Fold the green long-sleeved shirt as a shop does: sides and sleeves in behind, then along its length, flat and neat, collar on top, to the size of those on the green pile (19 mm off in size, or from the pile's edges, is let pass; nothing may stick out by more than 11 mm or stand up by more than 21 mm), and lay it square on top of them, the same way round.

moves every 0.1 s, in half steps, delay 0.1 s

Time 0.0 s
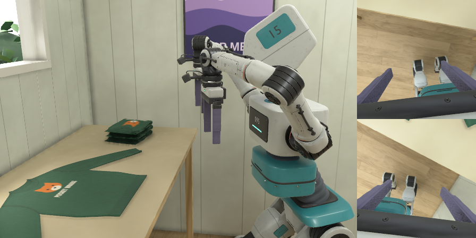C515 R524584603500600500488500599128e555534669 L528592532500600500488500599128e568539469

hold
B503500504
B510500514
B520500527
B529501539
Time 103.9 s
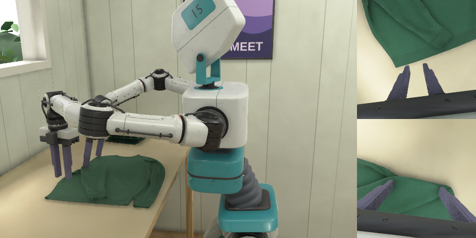C515 R403641608475597505519499598120e479558647 L398624527500600499593500462034e446559469

R498512500 L468498505500482502500
R500510500 L468496507500482502500
R500508500e499494496 L470498506500482500500
Re497496495 L483498503500488502500
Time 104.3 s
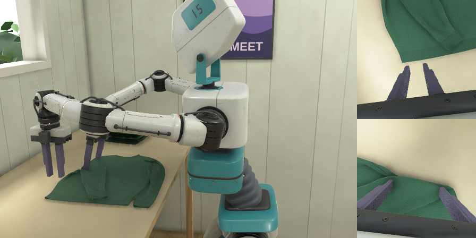C515 R403644608475597505518499598120e479559647 L391623529500600499597499476034e444559476

L496498501500496502500
L498498500
hold
hold
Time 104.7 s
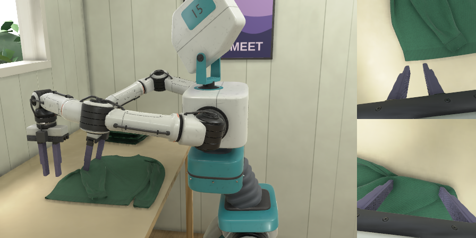C515 R403644608475597505518499598120e479559646 L389623529500600499598500482034e444559478

R494500501
R487500503
R485502503
R487502503
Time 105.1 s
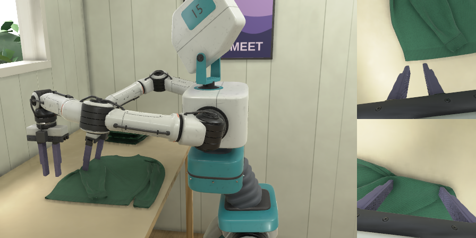C515 R402644608475597505518499598120e478559646 L389623529500600499598500481034e444559478

R487502503
R485500503
R485500501
R485500503
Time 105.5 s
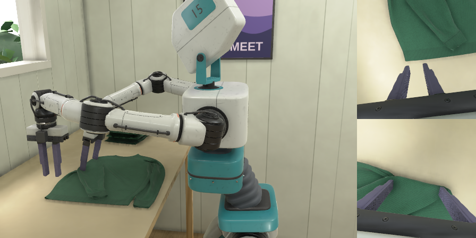C515 R399645609475597505518500598120e477560644 L389623529500600499598500481034e444559478

R485500503
R487502503
R491502502498500500500
hold
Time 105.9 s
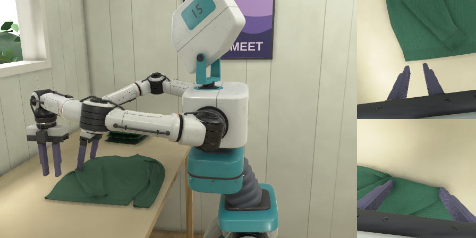C515 R396645609475597505518499598120e476561642 L389623529500600499598500481034e444559478

hold
hold
R500500500
R498500502
R493500503
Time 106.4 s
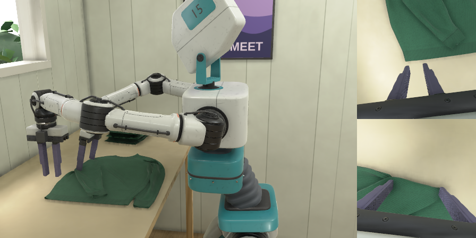C515 R395645609475597504518500598120e476562642 L389623529500600499598500481034e444559478

R489500504
R487500503502502500500
R487500505
R489500504
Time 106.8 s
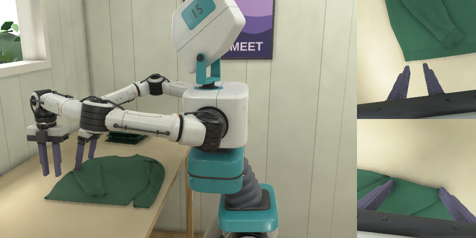C515 R393645610475597505519500598120e475562641 L389623529500600499598500481034e444559478

R489500504500500502500
R487502503
R487500505
R489500504
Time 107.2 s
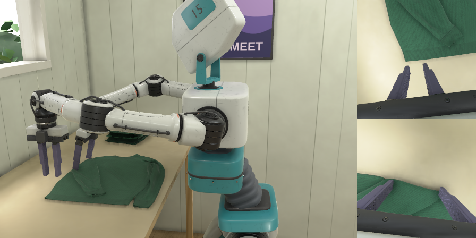C515 R391645611475597505519500598120e474563639 L389623529500600499598500481034e444559478

R491500502
hold
hold
hold
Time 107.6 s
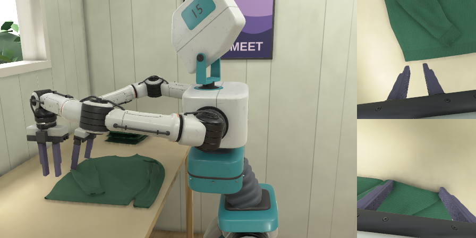C515 R389645611475597505519500598120e473564638 L389623529500600499598500481034e444559478

R500498502500502500496
R500484502500510500500
R500470502500518498492
R502464502498522498500
R503466505498522498500
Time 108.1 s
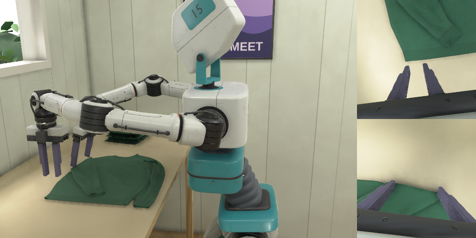C515 R389641612476597507526500596112e473562637 L389623529500600499598500481034e444559478

R503472507498522498500
R503478505499524496489
R503482505497528495500
R505486505495534497491
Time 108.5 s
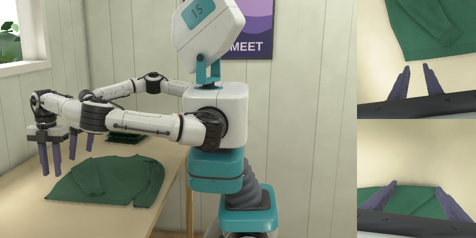C515 R390635613479597510543500590101e473559635 L389623529500600499598500481034e444559478

R507488508495536497500
R508488510495536497491
R510488510494538499500
R512490511495538497491
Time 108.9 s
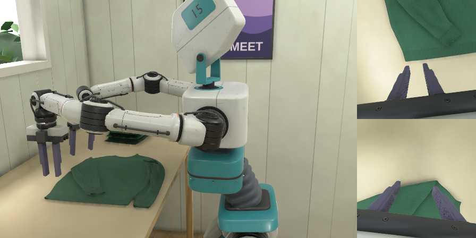C515 R391632614485598510566502575083e472559633 L389623529500600499598500481034e444559478

R515490514493536496500
R515492514493536496491
R517492516495538497500
R519492514495536497491e508486510
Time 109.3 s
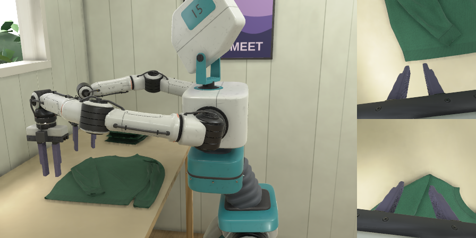C515 R394629617490599509585504553065e473558634 L389623529500600499598500481034e444559478

R521492517495536497500
R523492517493536496491
R523496517493536496500
R524494520495538497491
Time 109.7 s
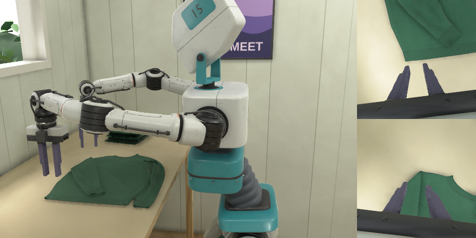C515 R398628620494600508595504530048e475555637 L389623529500600499598500481034e444559478

R526496522495538497500
R526496522493536496491
R528498522493536496500
R526500522495534497500
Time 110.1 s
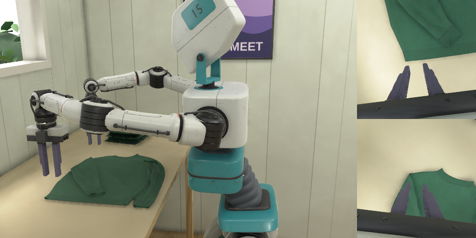C515 R404627626498600503600502497030e478554643 L389623529500600499598500481034e444559478

R515500514496520499500
R505500503498506500500
hold
hold
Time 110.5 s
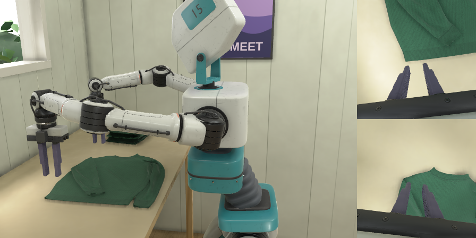C515 R408627629499600500598501481030e481554647 L389623529500600499598500481034e444559478

R493512496500502500500 L497518505
R483526494 L492534509500500500497
R479532493500502500500 L490542510
R481532494500504500500 L492540510502500500500
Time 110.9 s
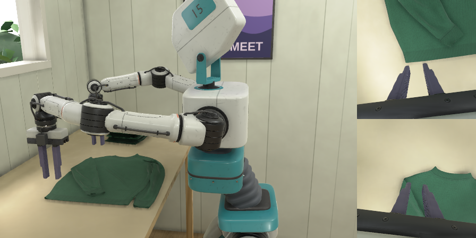C515 R407628628500600500598500480030e479556645 L389625530500600499598500481034e444561480

R483530494500504500500 L492538510
R483530494 L490536508
R481532492500502500500 L492538510
R481532494502504500500 L492538510500500500497
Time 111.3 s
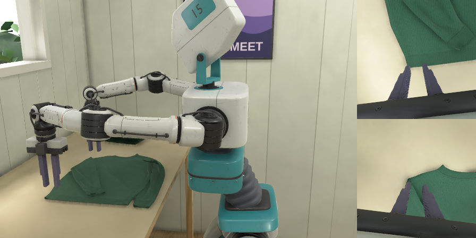C515 R402636626500600500597500478030e475560641 L386635532500600500598500481031e443566483

R481530494502504500500 L492540509
R483528494500504500500 L490536508
R489518496 L495522505
hold
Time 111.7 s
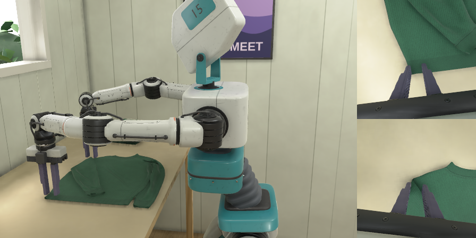C515 R398643625501600500597499475030e472566635 L384644534500600500598500481028e442571487

R500498500500500502497
R500498500500500502509
hold
hold
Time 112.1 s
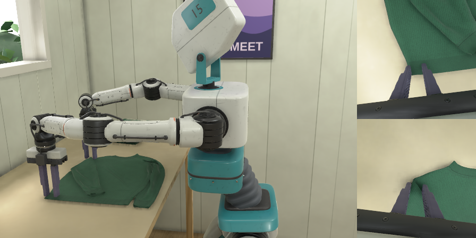C515 R398644625500600500597500474030e472566635 L384645534500600500598500481028e442571487

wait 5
R500506500 L500504500
R500514500 L500510500
R500518500 L500514500
R500516500 L498514502
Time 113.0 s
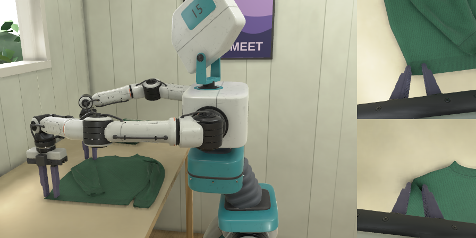C515 R398645625500600500597500474029e471567635 L384646534500600500598500481028e442572487

R500514500 L498510502
hold
R500512500 L500508500
hold
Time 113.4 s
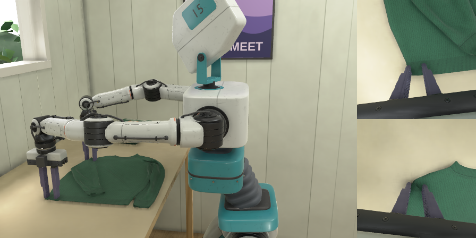C515 R398646625500600500597500474029e471568634 L384646534500600500598500482028e442572488

R500510500
hold
R500508500502500498495 L500506500500500500496
hold
L500508500
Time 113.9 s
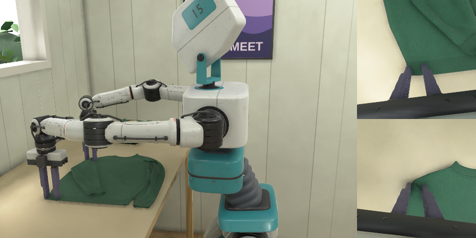C515 R398646625500600500597500474029e471568634 L384646534500600500598500481028e442572487

hold
hold
hold
R500508500500500500497 L500508500500500500496
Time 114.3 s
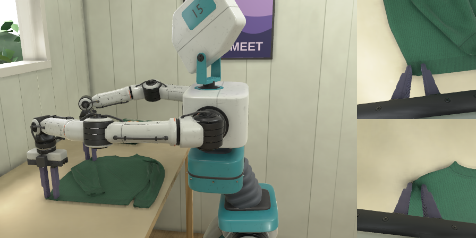C515 R398646625500600500597500474024e471568634 L384646534500600500598500481024e442572487

R502508500
R502508500500500500496 L502508500500502500497
R504508499 L504508499
R504508499500500500496 L504508499500500498496
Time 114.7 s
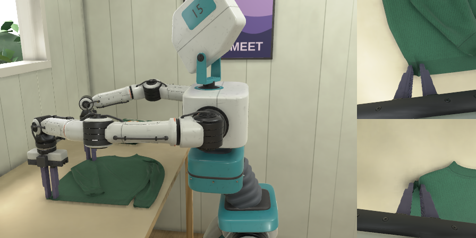C515 R398646625500600500597500474017e471568635 L384646534499600500598501481018e442572487

L504508499
R504508501500500500497 L504508499500500500496
R506508499 L507508497
R504508499500500498497 L507508497500500500497
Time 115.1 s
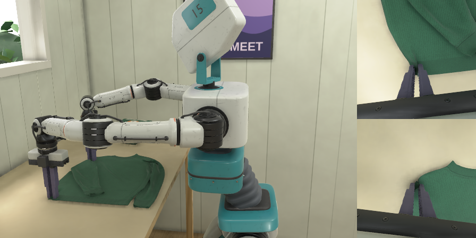C515 R399646624499600500597500474011e472567636 L385646534499600501598501481010e442572485

R506508499
L504510499498500498495
R504508501502500500495
R504508499 L504510499
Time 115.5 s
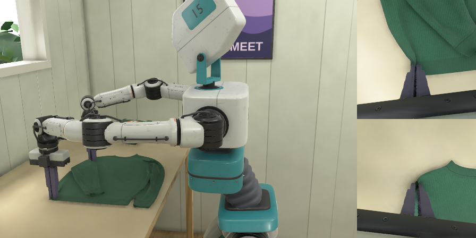C515 R400646624500600500597500474004e473567637 L386646534499600500598501481002e442572484

R504508501500500498500
hold
R502510500
hold
R502508500
hold
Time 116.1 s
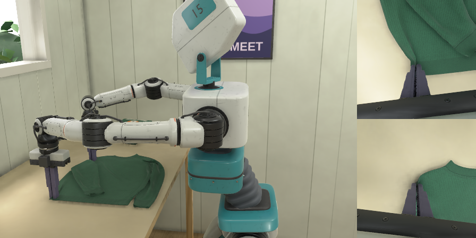C515 R400646624500600500597500474004e473566638 L386646534499600500598501481002e442572484

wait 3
R503502503502498502500 L502502498502500502500
R503494505503498507500 L503494497501500506500
R503488505502500509500 L503488497500500508500
R505484505502500509500 L502484498502500509500
